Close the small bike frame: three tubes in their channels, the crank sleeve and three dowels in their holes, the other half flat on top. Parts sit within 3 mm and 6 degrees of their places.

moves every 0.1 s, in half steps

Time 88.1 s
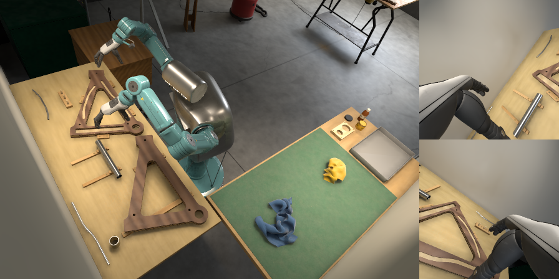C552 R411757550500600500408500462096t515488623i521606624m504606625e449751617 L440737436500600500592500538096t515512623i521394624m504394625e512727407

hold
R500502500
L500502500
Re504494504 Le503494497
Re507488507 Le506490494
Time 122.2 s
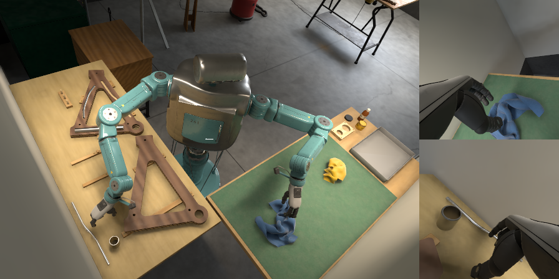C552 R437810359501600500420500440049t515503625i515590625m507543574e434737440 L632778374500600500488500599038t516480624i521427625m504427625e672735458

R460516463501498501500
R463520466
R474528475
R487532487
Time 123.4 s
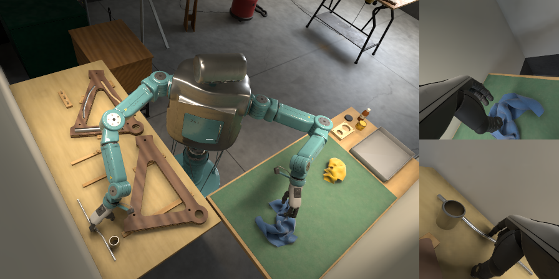C552 R437817357500600500420500440048t515504625i516591625m507543574e438741438 L632778374500600500488500599038t516480624i521427625m504427625e672735458

Ri500499500
hold
hold
Rt500503498i499493492
Rt500508491i500488483
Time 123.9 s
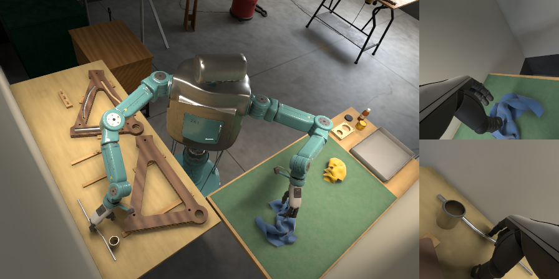C552 R437817357500600500420500440047t515504623i515588624m507543574e438741438 L632778374500600500488500599038t516480624i521427625m504427625e672735458

Rt501512484i501489484
Ri502491490
Rt501510491i501490497
Rt501510497i501489500
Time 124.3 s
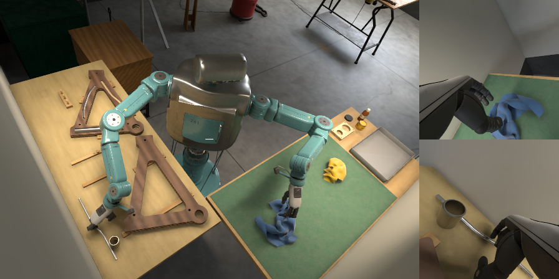C552 R437817357500600500420500440027t516517608i517573608m507543574e438741438 L632778374500600500488500599038t516480624i521427625m504427625e672735458

Rt501510498i501495500
Rt500506500i500500499
Rt499499499i500499499m500500499
Rt499495500i500498500m499500500
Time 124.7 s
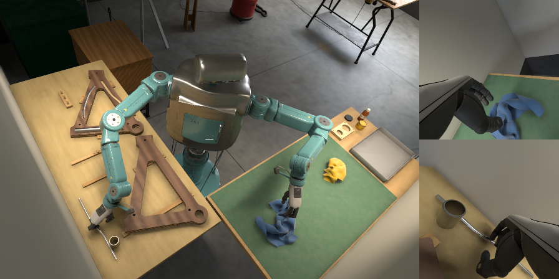C552 R437817357500600500420500440016t517525607i517568607m507543574e438741438 L632778374500600500488500599038t516480624i521427625m504427625e672735458

Rt500501500
Rt501503500
Rt501504500
Rt500500499i500499500
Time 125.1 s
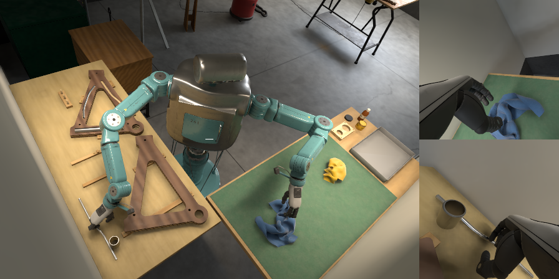C552 R437817357500600500420500440014t517526607i517566607m506543574e438741438 L632778374500600500488500599038t516480624i521427625m504427625e672735458

Rt500502499i500496499m501500498
Rt500499500i500500501m501500500
Rt500502500i500498500m500501500
Ri500501500m500500501
Rm500500501
Ri500501500
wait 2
